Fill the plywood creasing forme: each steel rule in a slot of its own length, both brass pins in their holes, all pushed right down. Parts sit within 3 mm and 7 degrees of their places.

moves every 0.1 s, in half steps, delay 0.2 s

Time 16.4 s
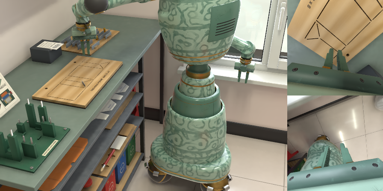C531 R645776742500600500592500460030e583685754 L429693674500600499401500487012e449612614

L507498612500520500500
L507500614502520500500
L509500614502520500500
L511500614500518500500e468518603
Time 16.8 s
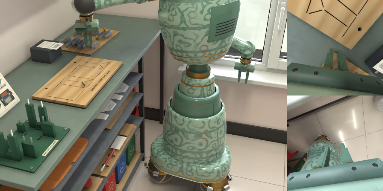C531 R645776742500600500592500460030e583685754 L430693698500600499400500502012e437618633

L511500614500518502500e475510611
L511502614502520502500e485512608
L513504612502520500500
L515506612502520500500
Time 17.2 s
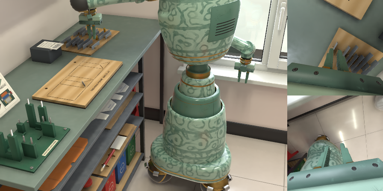C531 R644776742500600500592500460030e583685754 L431693722500600499401500516012e432621656

L517508612502520502500
L519512612502520502500
L517516608502518500500
L514522584502514500500
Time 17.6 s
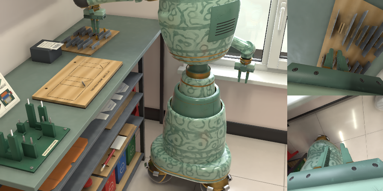C531 R645776742500600500592500460030e583685754 L434695746500600499405500530012e433625679

L509524554
L503516526502502502500
L500506508
L500502500500500500500
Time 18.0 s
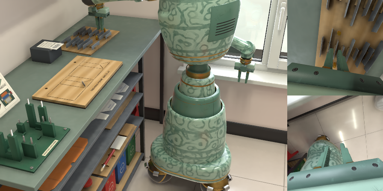C531 R645776742500600500592500460030e583685754 L437699762500600500407500538012e438628692

L500500498
hold
hold
hold
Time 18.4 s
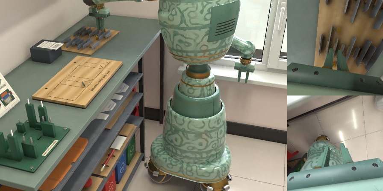C531 R645776742500600500592500460030e583685754 L437700762500600500407500538012e438629692

hold
L500498498
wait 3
L500520500
L500540498
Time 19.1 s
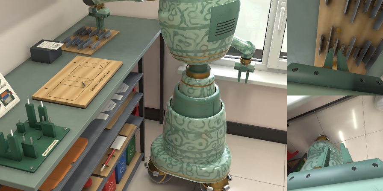C531 R645776742500600500592500460030e583685754 L436700762500600500407500538012e438629692

L500534498
hold
hold
L502498498500500500488
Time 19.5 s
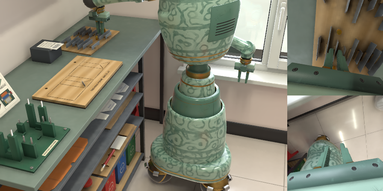C531 R645776742500600500592500460030e583685754 L436705762500600500407500538012e439632692

hold
L500500500
hold
L500494500
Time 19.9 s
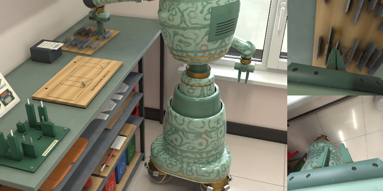C531 R644776742500600500592500460030e583685754 L436705762500600500407500538001e439632692

L500468500
L500442500
L500452500
hold
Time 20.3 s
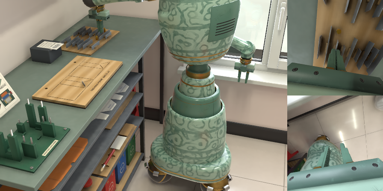C531 R644776742500600500592500460030e583685754 L436699762500600500407500538001e438629692

hold
hold
L502498498
hold
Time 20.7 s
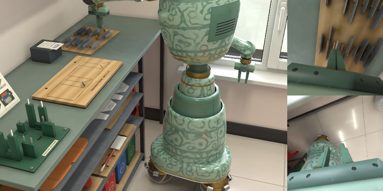C531 R644776742500600500592500460030e583685754 L436697762500600500407500538001e438628691

L498488490
L495468474
L491456446
L486460416500498500500
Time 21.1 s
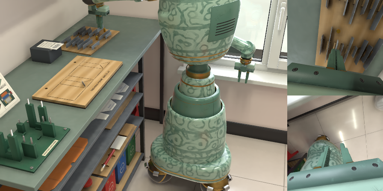C531 R645776742500600500592500460030e583685754 L436696760500600500407500538001e437627691

L482470396
L481482388500498500500
L481488386500498500500
L481494384500496498500
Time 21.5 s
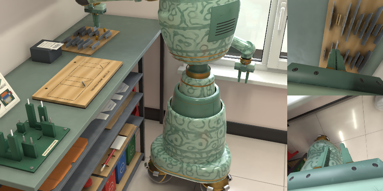C531 R644776742500600500592500460030e583685754 L433688740500600501407499537001e432621669

L479498384
L479500384500498498500
L481500386500498500500
L481504386500496500500
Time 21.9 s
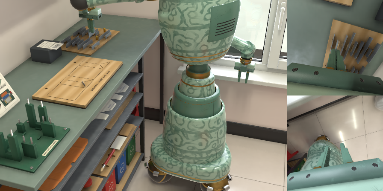C531 R645776742500600500592500460030e583685754 L429687716500600501406500535001e434619645

L479508386
L479512386500498498500
L481522390500498500500
L482534394500498500500
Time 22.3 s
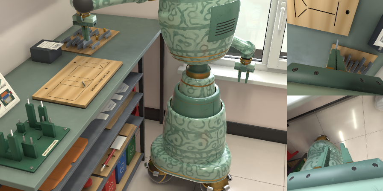C531 R645776742500600500592500460030e583685754 L425688692501600502406500533001e442614624

L486542414500498500500e535490451
L491544444
L495534476
L498516492
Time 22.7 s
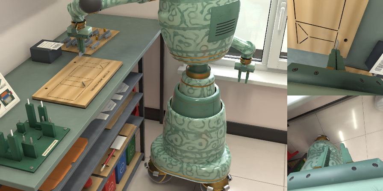C531 R645776742500600500592500460030e583685754 L423695676501600503405500532001e448611614

hold
hold
hold
hold
hold
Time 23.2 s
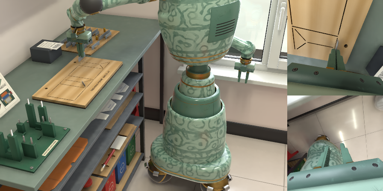C531 R644776742500600500592500460030e582685754 L422699674500600502405500532001e449612614

L502498502
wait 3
L500502500
L500506500
L502510500
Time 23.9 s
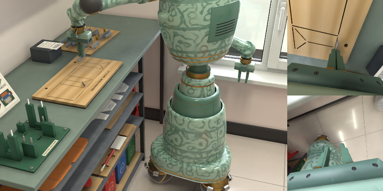C531 R645776742500600500592500460030e582685754 L422699674500600502405500532001e449612614

L502512498
L500512498
L500510500
L500510500
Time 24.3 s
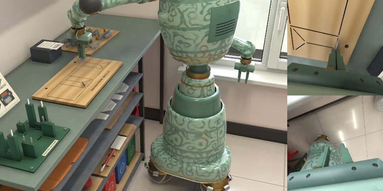C531 R645776742500600500592500460030e582685754 L423701674501600502405500532001e448612615

L500510500498500500500
L500512500
L502512502496500500500
L502510502496500502500
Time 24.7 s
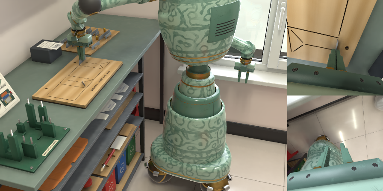C531 R645776742500600500592500460030e582685754 L422704674501600501405500532001e447613616

L502510502
L502510502
L500500500500500500500
hold
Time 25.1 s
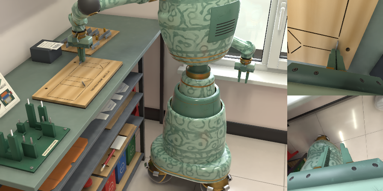C531 R645776742500600500592500461030e582685754 L423705674499600499405500531001e446614617

hold
hold
hold
hold
L502498502500500500511
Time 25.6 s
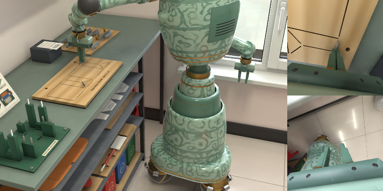C531 R645776742500600500592500460030e582685754 L422705674500600499405500532001e446614617

hold
hold
L500500500
hold
L500488500
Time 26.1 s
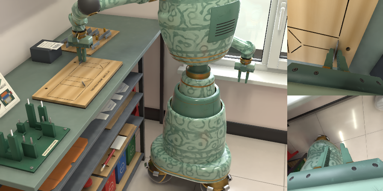C531 R645776742500600500592500460030e582685754 L423705674500600499405500532012e446614617

L500468500
L497454522
L491450558500502498500
L484460588
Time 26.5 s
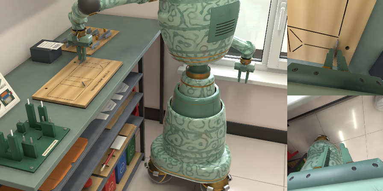C531 R644776742500600500592500460030e582685754 L423702674500600499405500532012e447613616

L482476602500504500500
L482488606
L480494606502504500500
L480498606502504500500
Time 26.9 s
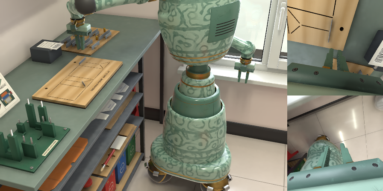C531 R644776742500600500592500460030e582685754 L419694693500600499406500534012e439618630

L480502606e472520599
L483506608500504502500
L482512606
L484520586502504502500
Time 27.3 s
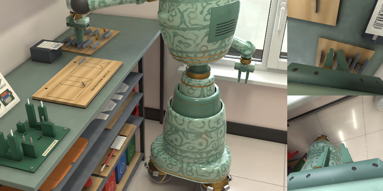C531 R644776742500600500592500460030e582686754 L414694715501600500407501536012e432623651

L489526560
L495522530
L496512510
hold
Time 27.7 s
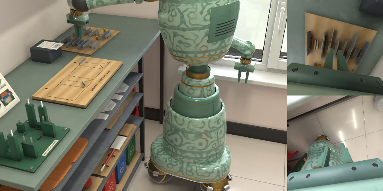C531 R644776742500600500592500460030e582686754 L412699731500600500407500538012e432627665

L500500498500500500500
hold
hold
L500512500
L500532500
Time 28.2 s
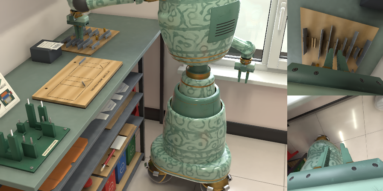C531 R644776742500600500592500460030e582686754 L411700732500600500407500538012e432627665

L500534500
L500518500
hold
hold
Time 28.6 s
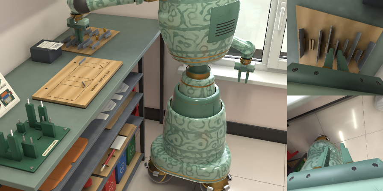C531 R644776742500600500592500460030e582686754 L411705732500600500407500538012e432630666

L500500498498500500488
hold
hold
L500498500
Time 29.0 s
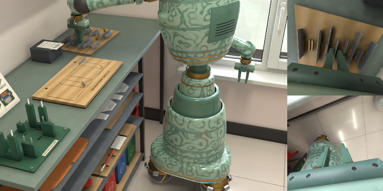C531 R644776742500600500592500460030e582686754 L411705732500600499407500538001e432630667

L500492500
L500464500
L500442500
L502456500
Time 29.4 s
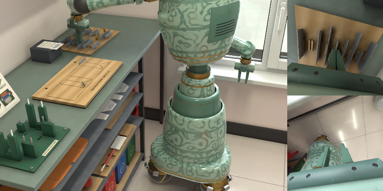C531 R644776742500600500592500460030e582686754 L411704732500600499407501538001e432629666

L502484500
hold
hold
L500498498
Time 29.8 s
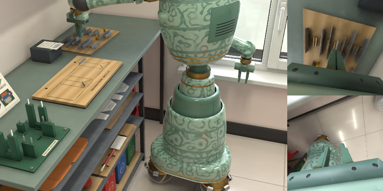C531 R644776742500600500592500460030e582686754 L411697732500600499407500538001e432626665

hold
L500488486
L499474466
L496466434502500500500
L496470408502498500500
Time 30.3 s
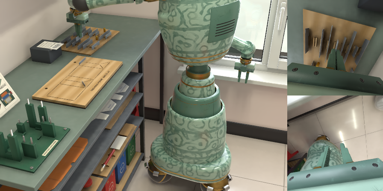C531 R644776742500600500592500460030e582686754 L411696731500600499407501538001e432626664

L495480392
L495488386500498498500
L495492386500498498500
L495494384500498500500
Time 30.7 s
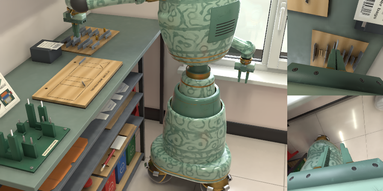C531 R644776742500600500592500460030e582686754 L410690711500600500407500537001e434620642

L495496384500496500500
L495498384
L495500388500498498500
L493502388
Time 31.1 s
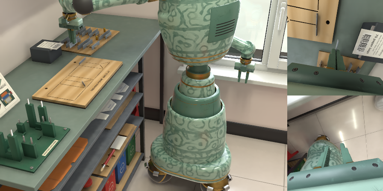C531 R644776742500600500592500460030e582686754 L410689690500600501406500535001e440616627

L493502386502498500500e552478433
L495502386e553482441
L495506386500496500500
L495510386
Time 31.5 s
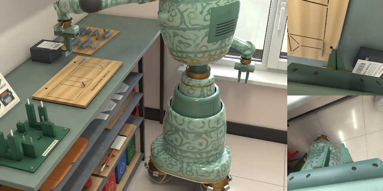C531 R644775742500600500592500461030e583685754 L409689663500600502406500534001e454610609

L493516390500498500500
L495524390500498500500
L496530408500498500500
L497534442
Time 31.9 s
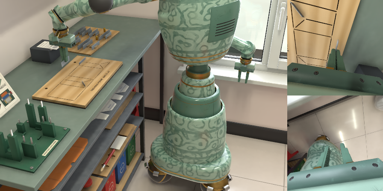C531 R645776742500600500592500460030e583685754 L408692640501600502405500532001e462606601

L497526472e502510498
L500512490e502510498
hold
hold
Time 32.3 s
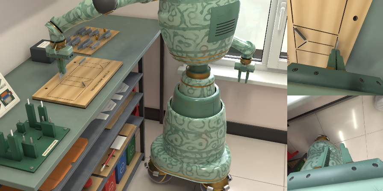C531 R645776742500600500592500460030e582685754 L408698629501600502405500532001e464607600

hold
L500502502
L500506500
L500510500
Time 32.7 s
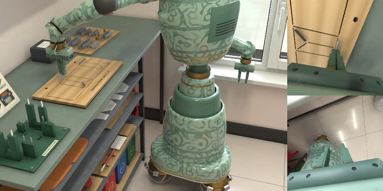C531 R644776742500600500592500460030e582685754 L408698629501600502405500531001e464608600

L500512500
L500512500
L500510500
L502510500
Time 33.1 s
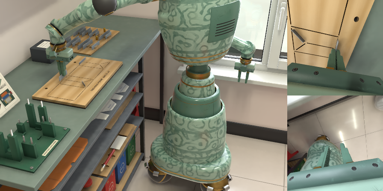C531 R644776742500600500592500460030e582685754 L408701629501600502405500531001e463609601

L500510500
L500510500498500500500
L502512500496500500500
L502512500496500500500
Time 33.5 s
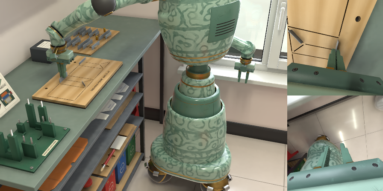C531 R645776742500600500592500460030e582685754 L408703629501600502405500531001e462609601

L502510500
L500510498498500500500
L500508498
hold
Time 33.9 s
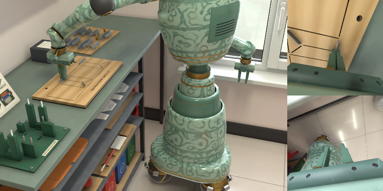C531 R644776742500600500592500460030e582685754 L408705629500600500405500531001e461609603

hold
L498500500500500500500
hold
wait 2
L500500498500500500511
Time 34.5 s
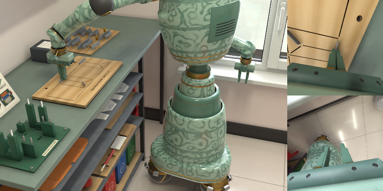C531 R645776742500600500592500460030e582685754 L408706629500600500405500531001e460609603

hold
L500498500
L502482500
L506466506
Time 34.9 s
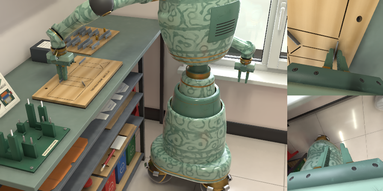C531 R644776742500600500592500460030e582685754 L407706629500600500405500531012e460609603

L517456534
L528454569500502500500
L530464591
L530476601
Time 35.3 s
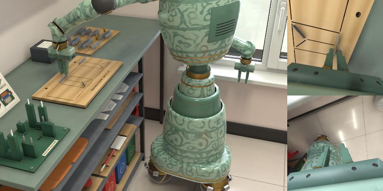C531 R645776742500600500592500460030e582685754 L410698636500600500405500532012e462607601

L526484603500502500500
L522488606
L517492608502502498500
L511494608502502498500
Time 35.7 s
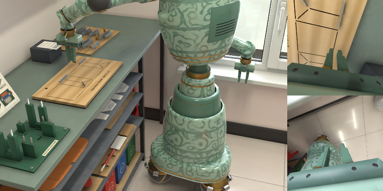C531 R644776742500600500592500460030e582685754 L415694657499600499406500533012e456607607

L505496608
L501498608500502500500
L495498608
L488498606500504500500
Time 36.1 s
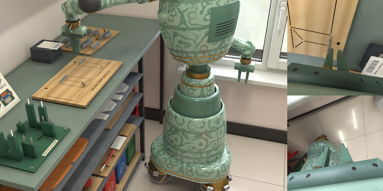C531 R644776742500600500592500460030e582685754 L416693680500600499406501534012e445613619

L480500606e458526587
L476500607502502502500
L470500605502502502500
L466504601
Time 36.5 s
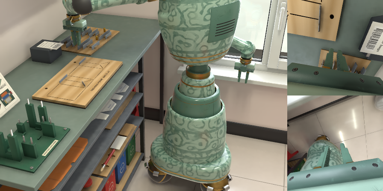C531 R644776742500600500592500461030e582685754 L412693702500600499407500536012e436619637

L458506599
L454508597502502502500
L450514595
L450518587500502502500
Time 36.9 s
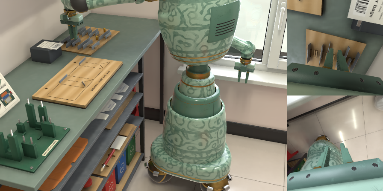C531 R645776742500600500592500460030e582685754 L404694723501600500407501537012e432624659

L459524565
L471526541
L484518518
L494506504502502502500
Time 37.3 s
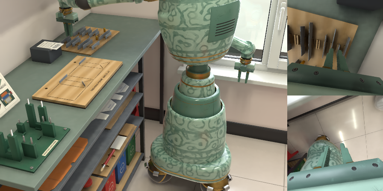C531 R644776742500600500592500460030e582685754 L395699738501600499407501538012e434629679

hold
hold
hold
hold
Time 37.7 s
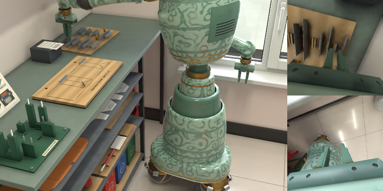C531 R644776742500600500592500460030e582685754 L394700739500600500408500538012e434629680

L500500498
hold
L500500498
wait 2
L500520498
L500540498498498500500
L500532500
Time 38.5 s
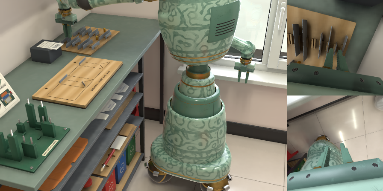C531 R645776742500600500592500460030e582685754 L394700738500600500408500538012e434630680

L500512502500500500500
hold
L500498498
L500498498500500500488
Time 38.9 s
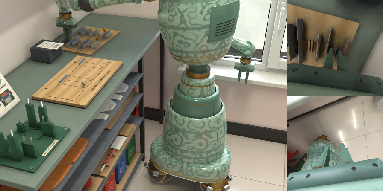C531 R644776742500600500592500460030e582685754 L394706738500600499407500538012e435632682

L500498500
hold
hold
L500494500
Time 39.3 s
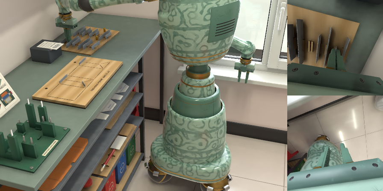C531 R644776742500600500592500460030e582685754 L394706738500600500407500538001e435632682

L500466500
L500442500e490466484
L502454498
L502482498
